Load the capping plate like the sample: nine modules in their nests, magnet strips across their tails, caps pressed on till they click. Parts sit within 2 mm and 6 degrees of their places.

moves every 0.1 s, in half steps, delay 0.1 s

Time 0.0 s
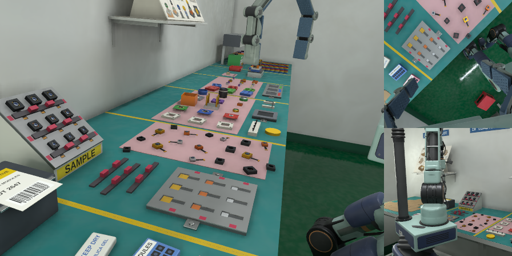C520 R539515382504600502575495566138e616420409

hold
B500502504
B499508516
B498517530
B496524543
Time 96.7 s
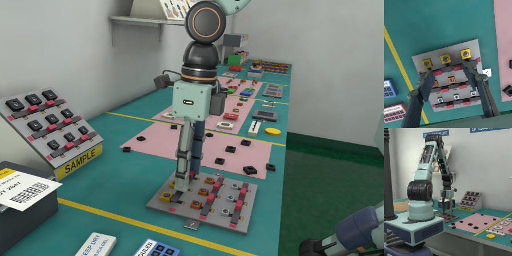C520 R505572380499600498531502595067e568440387

hold
hold
R499506502
R501512503
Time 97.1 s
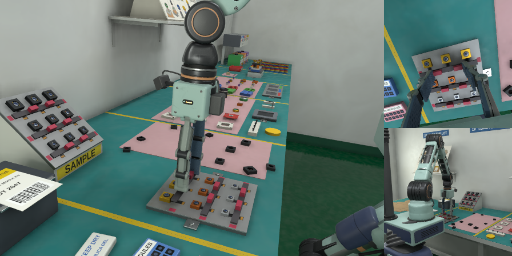C520 R505572380499600497531503595067e568441387

R501512503
R500508500
R500506500
R500504500
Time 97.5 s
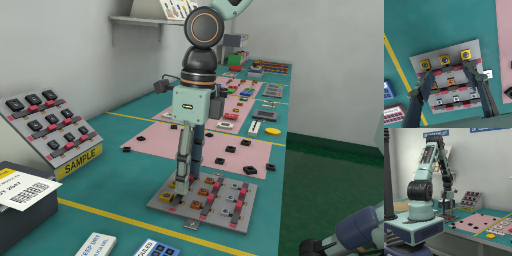C520 R505574381500600497531503595067e567442387

R499502497
hold
R500504500
hold
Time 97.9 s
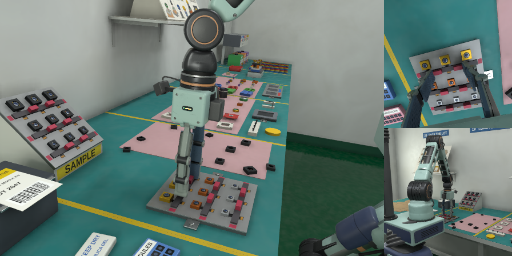C520 R505575380499600497531503595067e566442387

hold
R500500500
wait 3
R500500500500500500509
hold
hold
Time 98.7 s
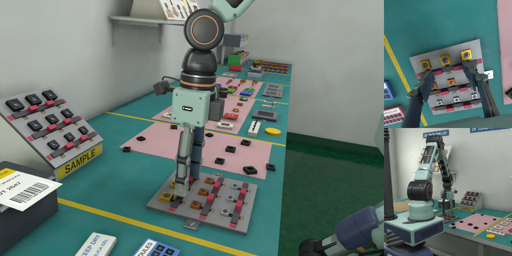C520 R505575380499600497531503595076e567442387

hold
R500498500
R499492502
R499488502
R500486500
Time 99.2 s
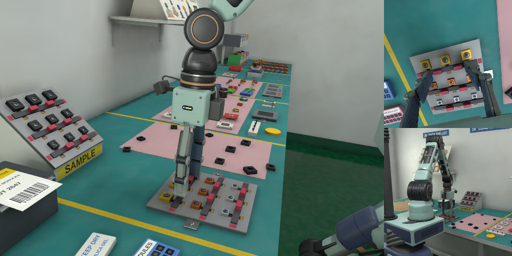C520 R504573381499600497531503595077e567441387

R500488500
hold
R500498500
hold
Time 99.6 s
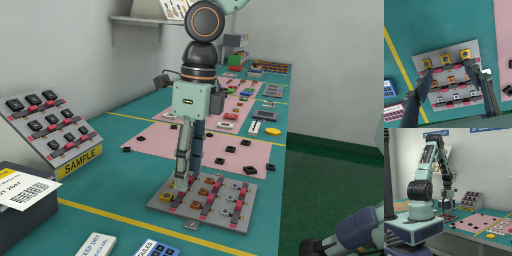C520 R504571381499600497531503595077e568440387

hold
R511494508500496500460
R526490519502488501460
R548486533502478501460
R567488545502468501500
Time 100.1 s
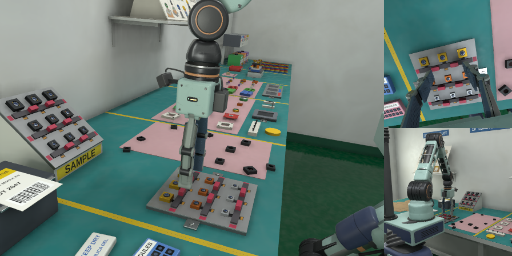C520 R508570383499600498525502597059e572437390

R581492557502460501500
R587498563503456499500
R588502564503456499500
R585504562503458499500
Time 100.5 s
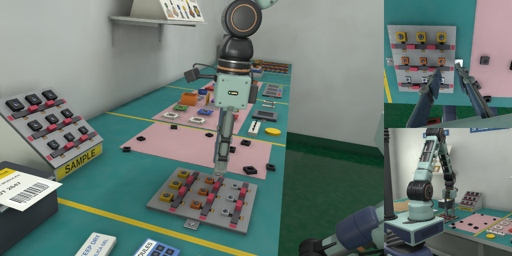C520 R526569395499600499495501600035e583429397

R574510552504464497500
R556518539504472497500
R532518522501484498500
R515514510501494498500
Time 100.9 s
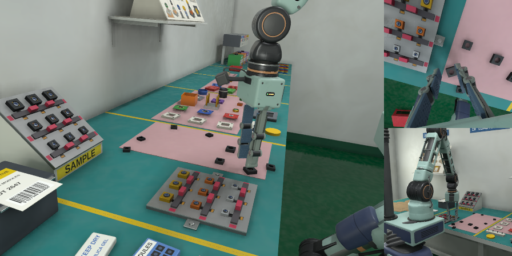C520 R540571405500600500471500596035e588427402

hold
hold
R499500502500500500500
hold
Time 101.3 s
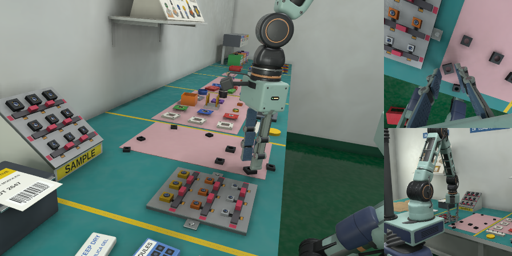C520 R541572406500600500470500595035e587427402

hold
R501510498
R501522498
R500524500
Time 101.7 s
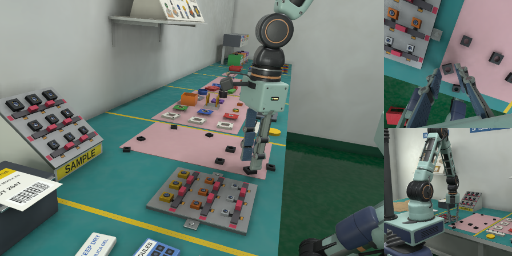C520 R541574406500600500470500595035e585429402

R498518499
hold
hold
R500500500
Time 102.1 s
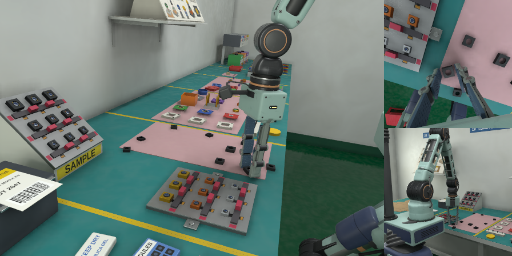C520 R541577406500600500470500595035e583430403

hold
R500500500500502500482
R500500500
R500500500500500500500
hold
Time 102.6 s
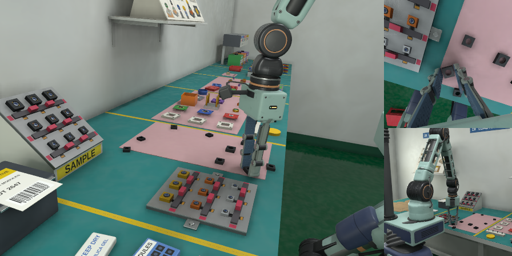C520 R541577406500600500471500596021e583430403

hold
hold
R500500500500500500497
hold
R500500500500500500496
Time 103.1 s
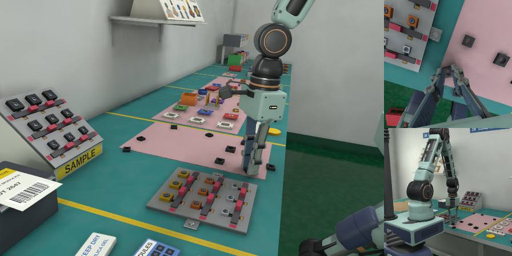C520 R541577406500600500470500595017e583430403

R500500500500500500490
R500500500500500500510
hold
hold
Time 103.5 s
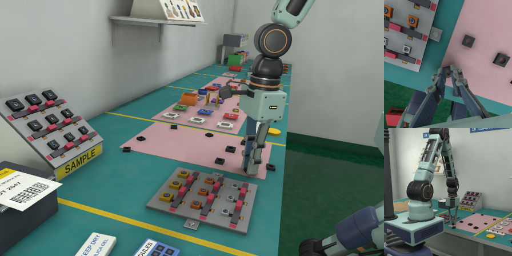C520 R541577406500600500470500595022e583430403

R500500500500500500491
hold
hold
R500500500500500500495
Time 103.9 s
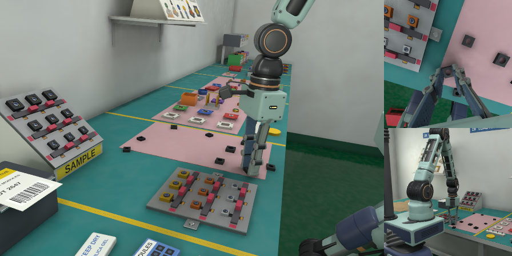C520 R541577406500600500470500595018e583430403

hold
hold
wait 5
R500484500
R498470499
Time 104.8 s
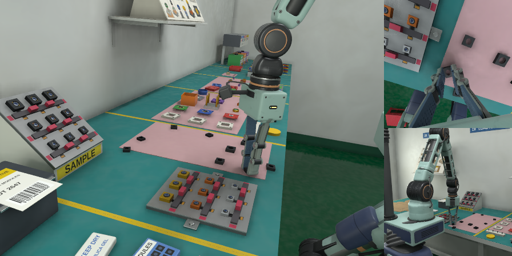C520 R541577406500600500470500595017e584429402

R490464493500504500500
R475466482500510500500
R452480463500518500500
R431492447500526500500
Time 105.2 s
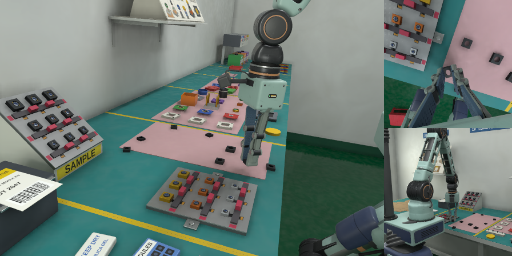C520 R538570403500600500475500597017e587427399

R418500437498530499500
R413502435498532499500
R411502434500534500500
R408500430499536502500
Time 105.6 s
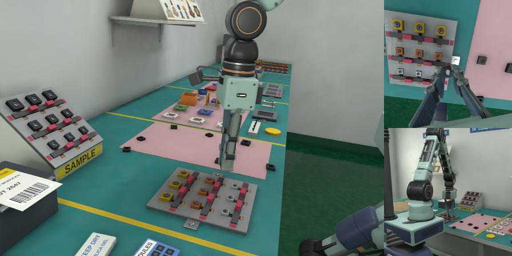C520 R520569390501600500498500600017e575434392

R412500432499534502500
R414502436499532502500
R427508445499526502500
R446510457499520502500
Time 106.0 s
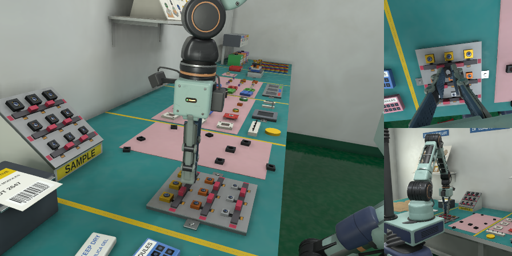C520 R500570375501600500523500597017e565443383

R468510476499514502500
R485508490
R496504498499502502496
R498502499499500502500
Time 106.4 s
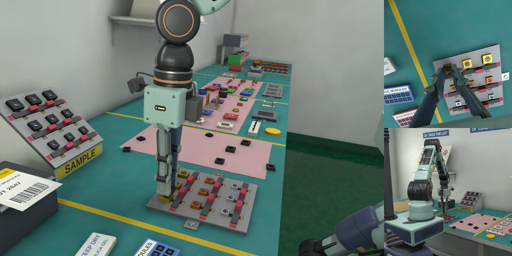C520 R494572371501600500531500595019e562447381

hold
hold
hold
R500500500500500500490
